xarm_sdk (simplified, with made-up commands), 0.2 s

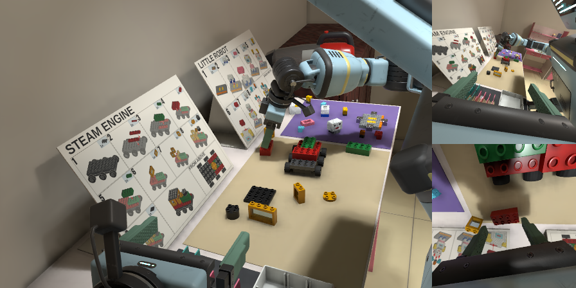R 618 -340 51, 33 -6 -94, -24 96 -14, 72. L 415 306 266, 18 -96 -23, -98 -19 0, 110. Base. Camera 182 586 577, 49 -73 -47, -85 -51 -10
right.set_servo_cartesian([617.9, -339.6, 51.3, -171.3, 17.9, -163.2])
right.set_gripper_position(559)
left.set_servo_cartesian([415.4, 306.0, 265.9, -179.5, -76.4, -79.8])
left.set_gripper_position(850)
base.move(0.0, 0.0, 0.0)

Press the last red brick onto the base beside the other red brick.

right.set_servo_cartesian([620.7, -339.8, 36.4, -175.8, 8.7, -164.1])
left.set_servo_cartesian([415.6, 306.0, 265.8, -179.5, -76.4, -79.8])
base.move(-0.1, 0.0, 0.0)
